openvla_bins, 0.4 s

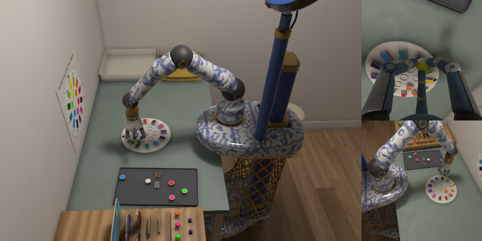R -229 97 1659, 0 75 66, -97 -17 19, 21, tips 0 -19 146, 17 10 146, -15 9 146. Base. Camera 1262, 0 -74 -67

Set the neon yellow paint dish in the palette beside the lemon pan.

124 93 181 129 123 124 12 128 128 128 128 128 128 128 128 128 128 128 128
